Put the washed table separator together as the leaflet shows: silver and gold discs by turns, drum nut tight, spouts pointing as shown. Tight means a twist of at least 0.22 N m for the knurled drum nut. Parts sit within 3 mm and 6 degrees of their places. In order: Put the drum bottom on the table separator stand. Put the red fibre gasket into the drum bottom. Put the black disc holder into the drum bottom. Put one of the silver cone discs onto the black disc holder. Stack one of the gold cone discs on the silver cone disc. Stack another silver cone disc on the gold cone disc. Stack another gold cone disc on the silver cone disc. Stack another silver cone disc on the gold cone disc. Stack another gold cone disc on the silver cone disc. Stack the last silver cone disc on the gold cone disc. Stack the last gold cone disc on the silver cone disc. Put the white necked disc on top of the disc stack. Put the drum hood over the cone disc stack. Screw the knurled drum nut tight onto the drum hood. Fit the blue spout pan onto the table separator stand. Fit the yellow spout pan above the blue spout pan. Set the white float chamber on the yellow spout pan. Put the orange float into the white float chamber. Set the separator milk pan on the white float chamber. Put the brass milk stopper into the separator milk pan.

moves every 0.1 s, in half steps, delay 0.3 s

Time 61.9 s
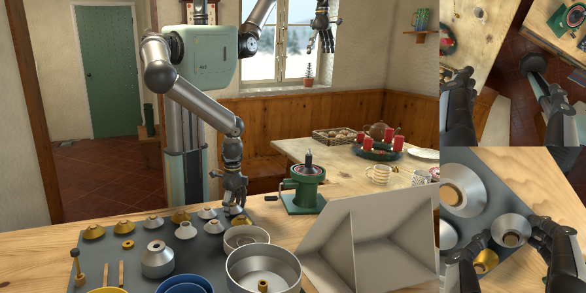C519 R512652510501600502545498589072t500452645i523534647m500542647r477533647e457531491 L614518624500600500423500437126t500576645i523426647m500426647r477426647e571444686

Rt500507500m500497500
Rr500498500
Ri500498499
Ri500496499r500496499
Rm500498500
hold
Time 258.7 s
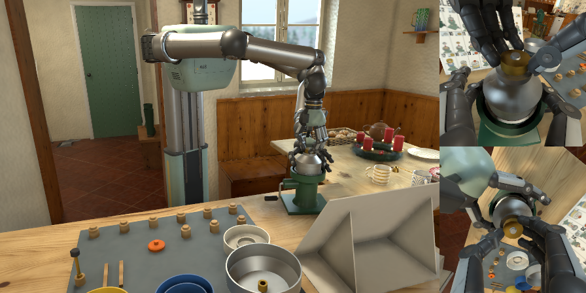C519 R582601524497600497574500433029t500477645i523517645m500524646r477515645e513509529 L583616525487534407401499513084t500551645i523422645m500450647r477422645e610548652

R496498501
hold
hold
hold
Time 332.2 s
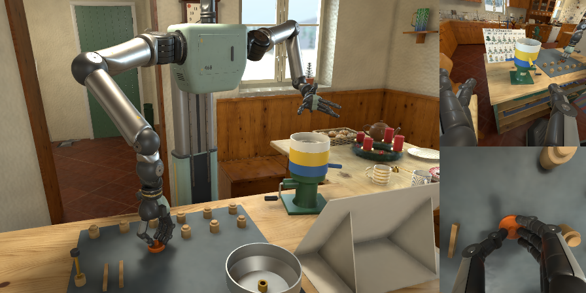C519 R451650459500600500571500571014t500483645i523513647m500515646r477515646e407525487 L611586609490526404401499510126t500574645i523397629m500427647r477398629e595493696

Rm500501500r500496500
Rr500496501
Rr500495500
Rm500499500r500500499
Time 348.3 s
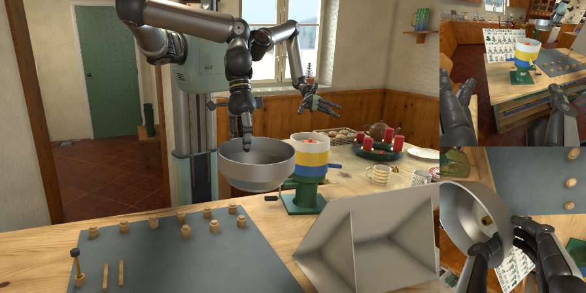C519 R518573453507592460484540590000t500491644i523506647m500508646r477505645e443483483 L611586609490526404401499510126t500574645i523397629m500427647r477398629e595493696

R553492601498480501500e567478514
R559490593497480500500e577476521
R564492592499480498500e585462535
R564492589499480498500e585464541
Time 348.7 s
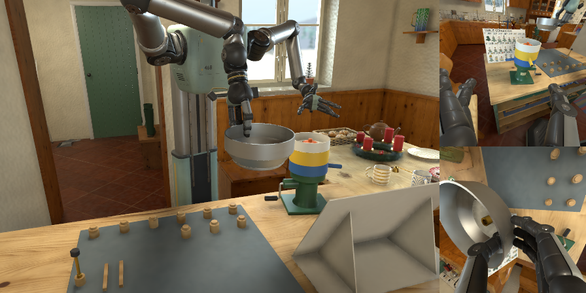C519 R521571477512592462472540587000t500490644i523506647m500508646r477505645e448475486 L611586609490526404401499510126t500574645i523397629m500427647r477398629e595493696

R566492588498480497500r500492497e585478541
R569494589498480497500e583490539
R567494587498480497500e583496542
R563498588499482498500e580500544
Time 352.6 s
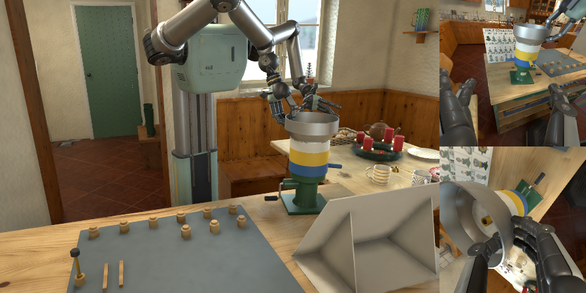C519 R565579541530590469439543566002t500490645i523507648m500509647r477508647e505473516 L611586609490526404401499510126t500574645i523397629m500427647r477398629e595493696

Rt500477493i500515491m500517494r500515490
Rt500485494i500513490r500508494
Rr500509492
Rt500499498m500499499
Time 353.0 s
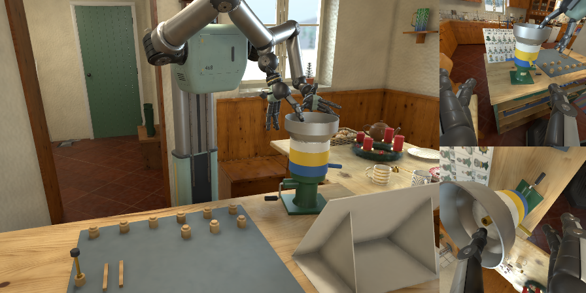C519 R565580541531590468439544566109t500438650i523590639m500565650r477591639e505473517 L611586609490526404401499510126t500574645i523397629m500427647r477398629e595493696

Rt500505499m500494500
R496496501t500509500m500491500
Rt500510500m500490500
R497486500t500510500m500490500
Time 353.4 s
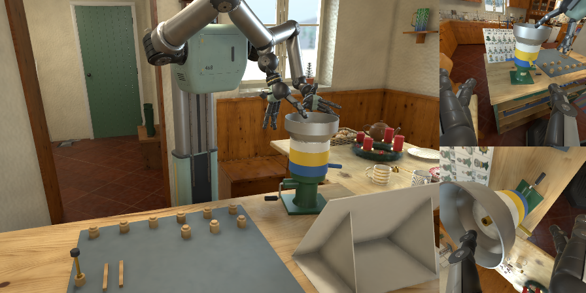C519 R565580541531590468439544566126t500425645i523602630m500573646r477599632e505473517 L611586609490526404401499510126t500574645i523397629m500427647r477398629e595493696

R497468500t500508500m500489500
R493454501t500507500m500489500
R486450495t500506500m500489500e476466498
R470462480t500506499m500489500e466470486
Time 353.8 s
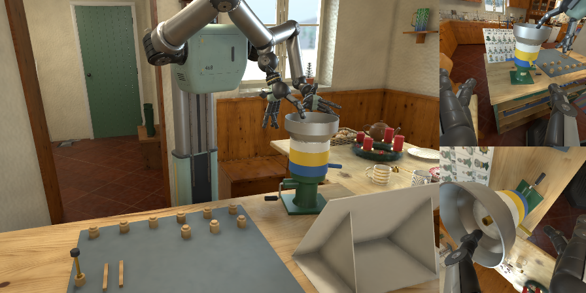C519 R565578541531590468439544566106t500437645i523603629m500561647r477598633e504472517 L611586609490526404401499510126t500574645i523397629m500427647r477398629e595493696

R445484462501502502500t500507499m500488500
R426504446501506502500t500508499m500488500
R417518438504512502500t500509500m500488500
R417524438505514504500t500509500m500488500
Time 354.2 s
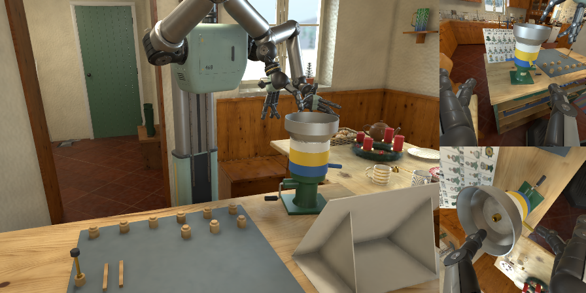C519 R563569539531590468439544565086t500444645i523603629m500547647r477598633e499466515 L611586609490526404401499510126t500574645i523397629m500427647r477398629e595493696

R417526438504514505500t500509500m500489500e439512451
R418526440504514505500t500509500m500495500e436512456
R416526441505516504500t500509500m500496500e430516455
R415528439505516504500t500510500e423520456
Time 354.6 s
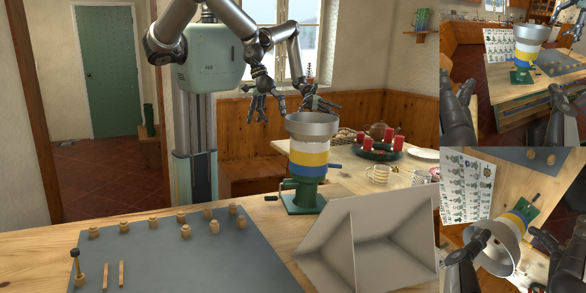C519 R546572526527591469443541571063t500453645i523603629m500533647r477598633e485467503 L611586608490526404401499510126t500574645i523397629m500427647r477398629e595493696

R414528438506516505500t500511500e417524458
R414528438506516505500t500503500i500499500m500494499r500504496e413530463
R414528438505518504500t500510498i500496503m500483495r500502498e408528470
R415528439505518504500t500502500i500501500m500501500r500504496e405528475
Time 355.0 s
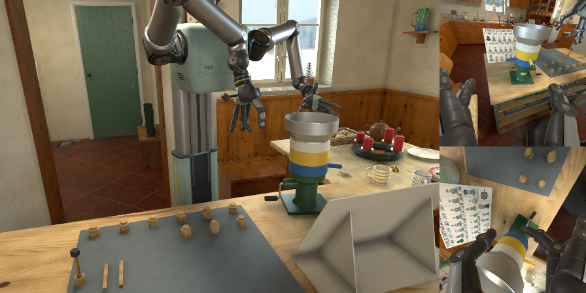C519 R528579513521593469450537578046t500463645i523603629m500527647r477598633e469471492 L611586609490526404401499510126t500574645i523397629m500427647r477398629e595493696

R415526439508518504500m500504501e398530483
R417528438508518504500t500501501m500509503r500504497
R417528438507518502500m500504501e395548495
R415528439507518502500t500502500r500504496e394560501
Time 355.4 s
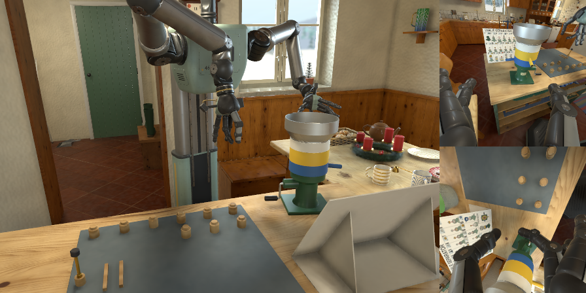C519 R510585499514595472460532586028t500471644i523601631m500517644r477597634e448477485 L611586609490526404401499510126t500574645i523397629m500427647r477398629e595493696

R412528439508520504500m500501500r500503497
R413528436507520502500
R415528439507520502500
R415528439507518502500e420548527
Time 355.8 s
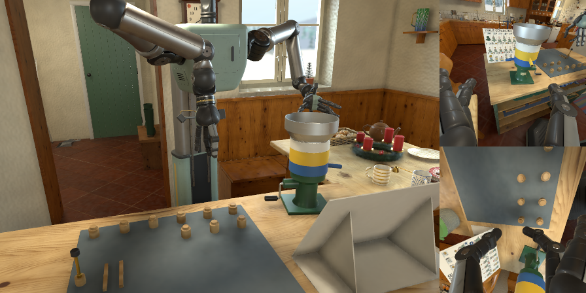C519 R492592486509597476472525592036t500472645i523603629m500525647r477600631e424487484 L611586609490526404401499510126t500574645i523397629m500427647r477398629e595493696

R415528439507518502500
R414528438508520501500
R414528438508520501500e450538526
R418528440506518501500
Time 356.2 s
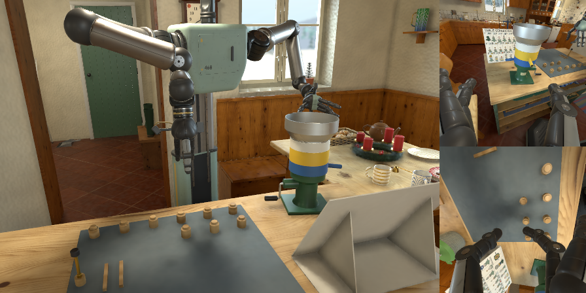C519 R476597474504598480483520597036t500472645i523603629m500526647r477602629e404497489 L611586609490526404401499510126t500574645i523397629m500427647r477398629e595493696

R415528439506518501500
R417526438507518499500
R418526440507516499500
R419528441507516499500
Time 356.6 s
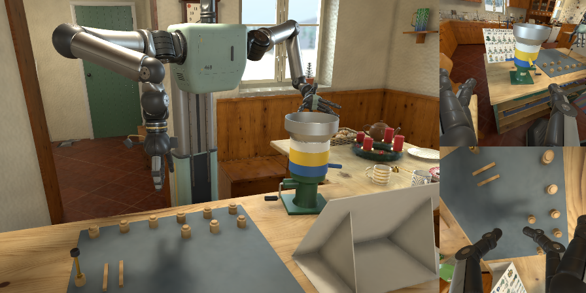C519 R455605458501599487499513599036t500472645i523603629m500526647r477602629e393505495 L611586609490526404401499510126t500574645i523397629m500427647r477398629e595493696

R415528439506516501500
R416526441504516499500
R419526441504516499500
R421526440504514499500
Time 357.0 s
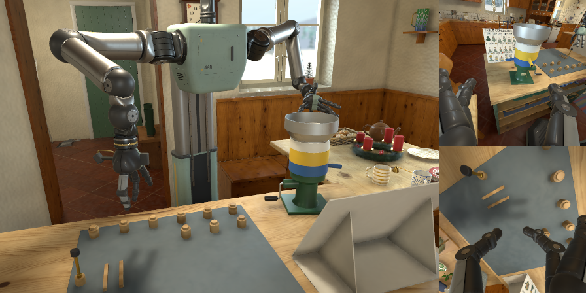C519 R437611445500600493512507599036t500472645i523603629m500526647r477602629e390508497 L611586609490526404401499510126t500574645i523397629m500427647r477398629e595493696

R423526443504512499500e535522473
R432522451504510499500
R451514467502508499500
R470508478500506500500
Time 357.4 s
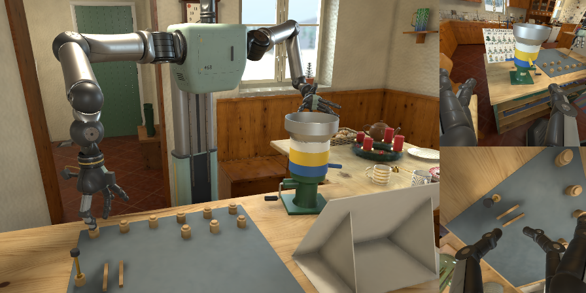C519 R419617431500600497523503597036t500472645i523603629m500526647r477602629e394511494 L611586609490526404401499510126t500574645i523397629m500427647r477398629e595493696

R483504491
R492500499
R496498501
hold
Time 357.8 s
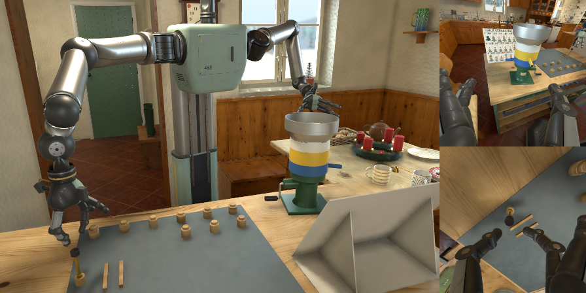C519 R408621423501600500529500596036t500472645i523603629m500526647r477602629e401515489 L611586608490526404401499510126t500574645i523397629m500427647r477398629e595493696

hold
R501498502
hold
R501498502
R502498503
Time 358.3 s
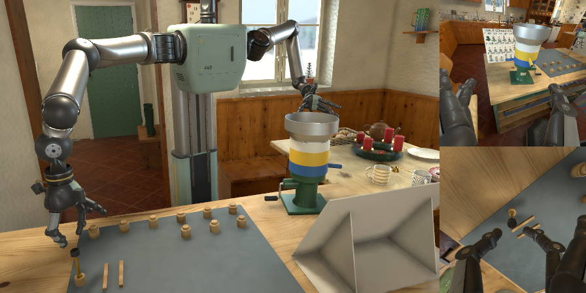C519 R407621422500600500529500596036t500472645i523603629m500526647r477602629e402515489 L611586609490526404401499510126t500574645i523397629m500427647r477398629e595493696

hold
hold
hold
R500516500
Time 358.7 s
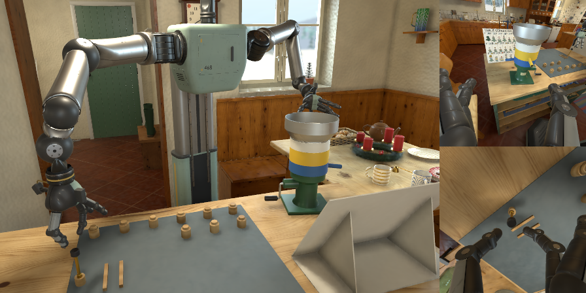C519 R408621422500600500529500596036t500472645i523603629m500526647r477602629e402515489 L611586609490526404401499510126t500574645i523397629m500427647r477398629e595493696

R502536499
R502544499
R498538501
R498526501
R500512503
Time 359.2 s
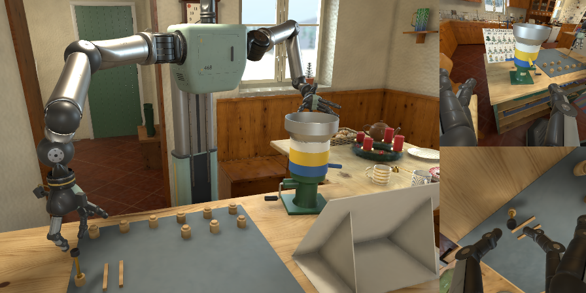C519 R408625422500600500529500596036t500472645i523603629m500526647r477602629e404517488 L611586609490526404401499510126t500574645i523397629m500427647r477398629e595493696

R500502503
hold
R498498501500502500500
hold
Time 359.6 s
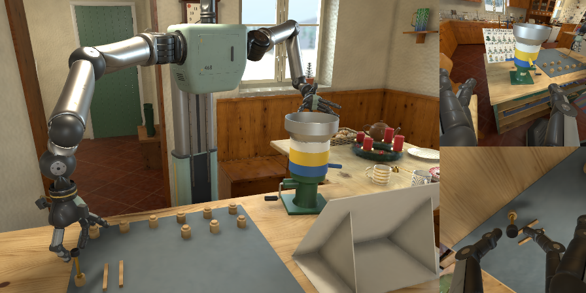C519 R408632422500600500529500596036t500472645i523603629m500526647r477602629e406521487 L611586608490526404401499510126t500574645i523397629m500427647r477398629e595493696

hold
R500498503
hold
Rt500504500m500496500
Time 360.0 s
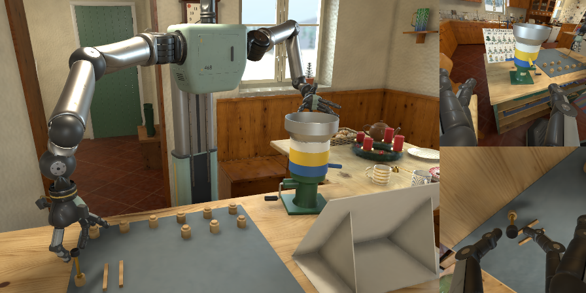C519 R408632422500600500530500596036t500472645i523603629m500526647r477602629e406521487 L611586609490526404401499510126t500574645i523397629m500427647r477398629e595493696

Rt500505500m500495500
Rt500505500m500495500
Rt500505500m500495500
Rt500505500m500495500
Rt500505500m500495500
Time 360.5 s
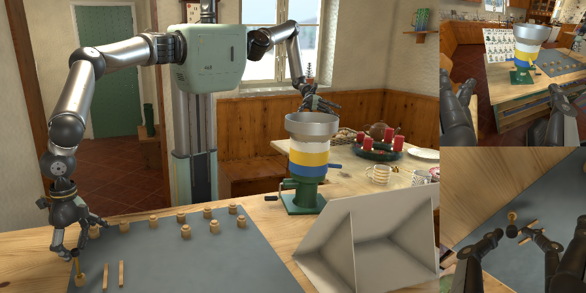C519 R408632422500600500530500596029t500475645i523603629m500522647r477602629e406521487 L611586609490526404401499510126t500574645i523397629m500427647r477398629e595493696

Rt500505500m500494500
Rt500502500m500497500
Rt500504498i500498502m500492497r500499501
Rt500509496i500494505m500485493r500495505
Rt500513495i500494505m500480491r500494505
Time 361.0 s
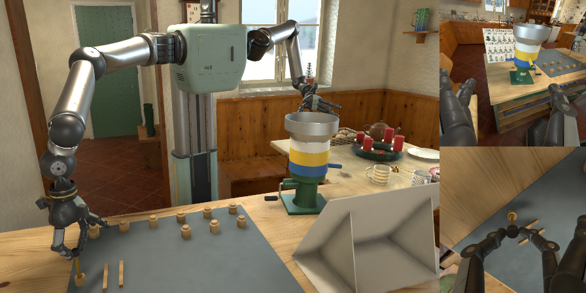C519 R408632422500600500530500596019t500480645i523603629m500517647r477602629e406521487 L611586609490526404401499510126t500574645i523397629m500427647r477398629e595493696

Ri500494505r500494505
Ri500494505r500494505
Ri500493505r500494505
Ri500493505r500493505
Ri500493504
